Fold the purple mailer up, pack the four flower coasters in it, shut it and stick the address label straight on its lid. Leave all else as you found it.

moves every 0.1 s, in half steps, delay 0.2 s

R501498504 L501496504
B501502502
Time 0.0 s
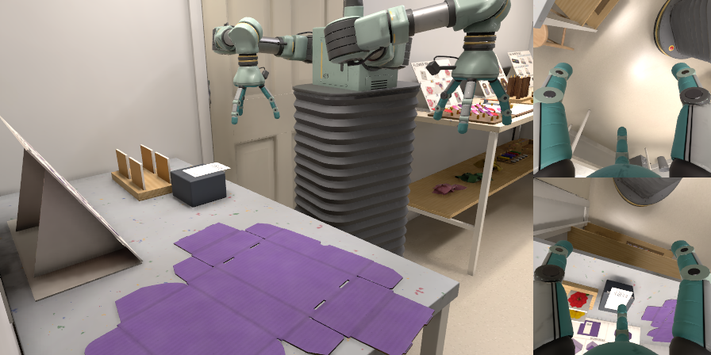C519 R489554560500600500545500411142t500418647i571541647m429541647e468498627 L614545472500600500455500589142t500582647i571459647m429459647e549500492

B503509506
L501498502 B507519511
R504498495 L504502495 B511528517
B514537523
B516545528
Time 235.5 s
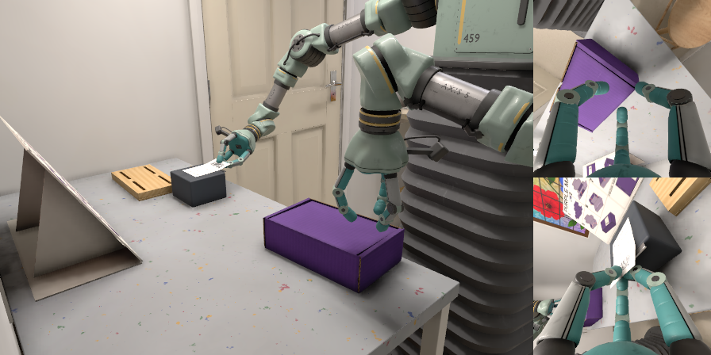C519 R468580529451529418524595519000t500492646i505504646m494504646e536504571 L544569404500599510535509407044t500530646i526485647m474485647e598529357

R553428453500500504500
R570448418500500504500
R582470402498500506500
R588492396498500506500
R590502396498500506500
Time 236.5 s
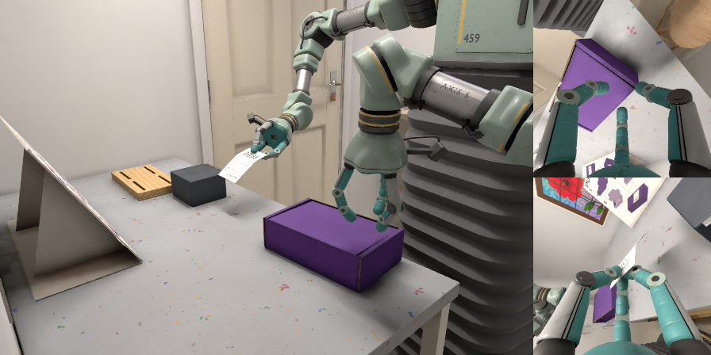C519 R498567497450525417519597518000t500492646i505504646m494504646e545494581 L544569404500599510535509407044t500530646i526485647m474485647e598529357

R580470394
R580474392500494496500e463528463
R580476392502494496500
R578480390
R580486392502496498500
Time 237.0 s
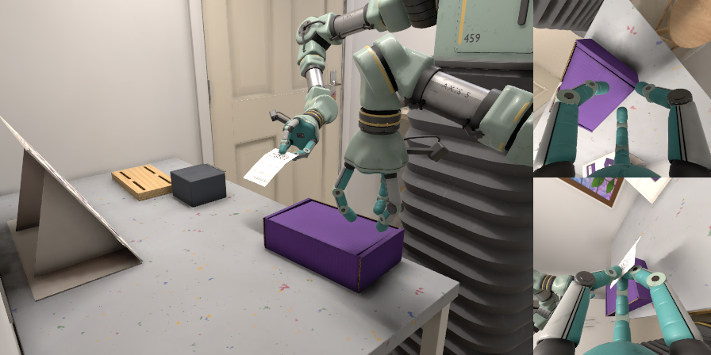C519 R515562474454527415520596520000t500492646i505504646m494504646e539499575 L544569404500599510535509407044t500530646i526485647m474485647e598529357

R580492392
R580500392500496498500e452576399
R576518396500496498500e457582389
R568532408
R547530439502500498500
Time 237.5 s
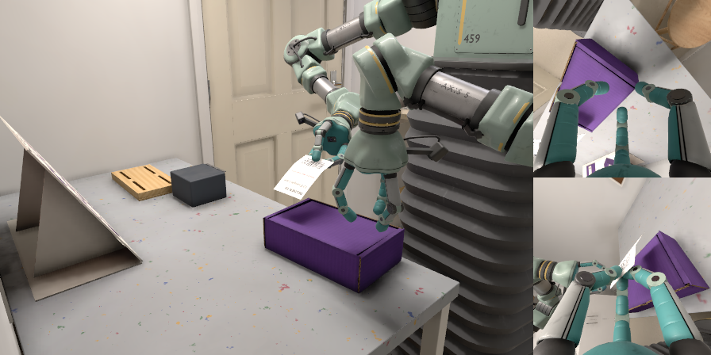C519 R531561450457528414521595521000t500492646i505504646m494504646e529514557 L544569404500600510535509407044t500530646i526485647m474485647e598529357

hold
R508502494
R504498500
hold
R502500500500498500500 L498498504500502500500
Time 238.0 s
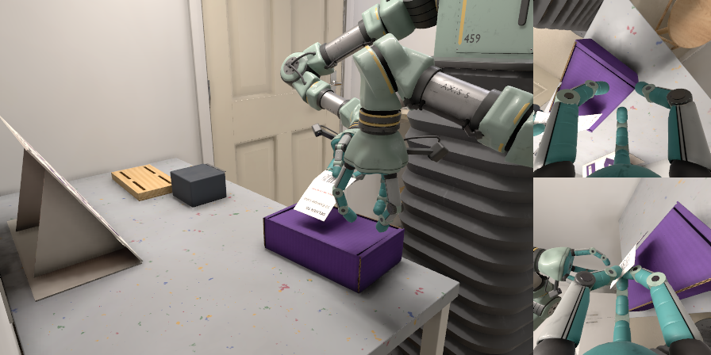C519 R537565442457530415522595522000t500492646i505504646m494504646e528522547 L544569404500599510535509407044t500530646i526485647m474485647e598529357

R502518502500496500500 L475496531504506494500
R504538506500494500500 L447492561508508488500
R504544508 L428488586512510482500e408480592
R504538508 L422488594512512480500
R506530508 L422488596512514480500
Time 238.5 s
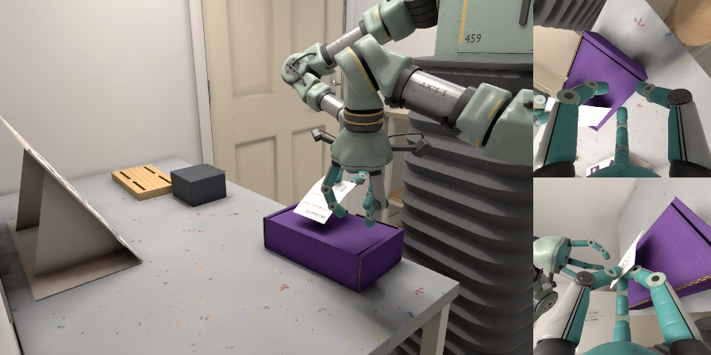C519 R537571443459530413522595522000t500492646i505504646m494504646e529523548 L537568412507599514531511406044t500530646i526485647m474485647e589526365

R510530508 L426488590512512484500
R512530508 L451490561508508490500
R512528506 L479500530
R510518504 L502530506504500498500
L508560502506500496500e513542532
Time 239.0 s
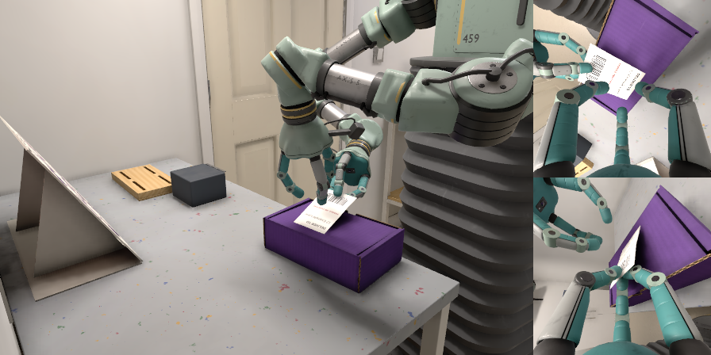C519 R539578445460529413522595522000t500492646i505503646m494504646e531527548 L523567429520596519525514404044t500530646i526485647m474485647e574520386

L510572502
L508560506
L506542504
R502498500 L504528502
hold
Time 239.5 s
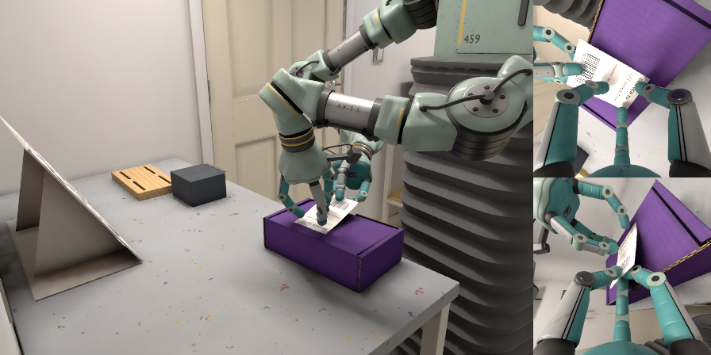C519 R539579445460530413522595522000t500492646i505503646m494504646e531527548 L524580430522595522526516405044t500530646i526485647m474485647e577528391

hold
Lt500502501
Lm498501501
hold
Rt500506497i493496496m508495495 Lt500503502m497501501
Rt500502499i498498499m503498499
Rt500499500i501500500m499500500
Rt500498500i502501500m498501500 Lt500504502m497501501
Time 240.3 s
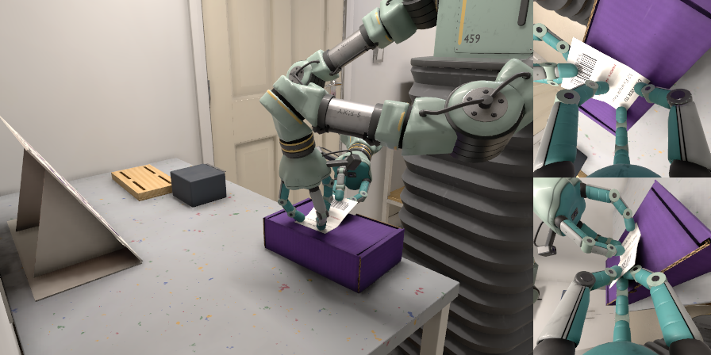C519 R539579445460530413522595522000t500491646i506504646m494504646e531527548 L524581430522595521526516405042t500528646i526485647m475484646e577529391

Rt500497500i503502500m497502500
Lt500505502m497501501
Rm498501500
Ri502501500 Lm496501501
Lt500506501m496501500
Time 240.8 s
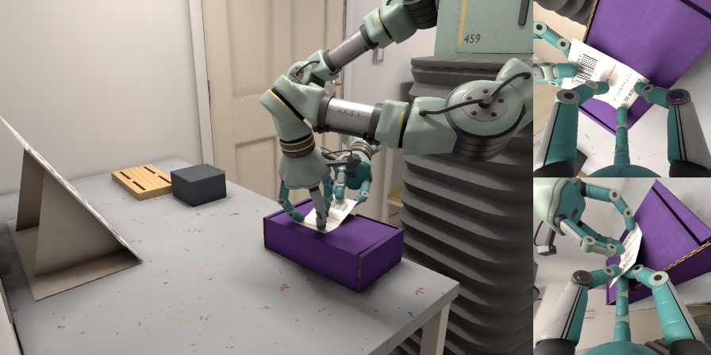C519 R539579445460530413522595522005t500488647i508505646m491506647e531527548 L524581430522595521526515405042t500528646i526485647m475485647e577528392

hold
Ri502500500
Lt500506502
L506506496m497500501
Ri502500501
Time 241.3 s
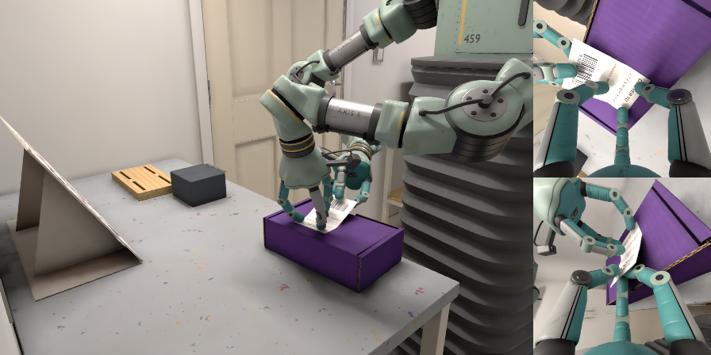C519 R539579445460530413522595522007t500488647i508506645m490506647e531527548 L524581430522595521526516405043t500529646i526485647m474486646e577528392

Lm497499501
Ri503500501 Lt500506502
hold
Lt500507502
Ri500500501m499500500 Lm497498501
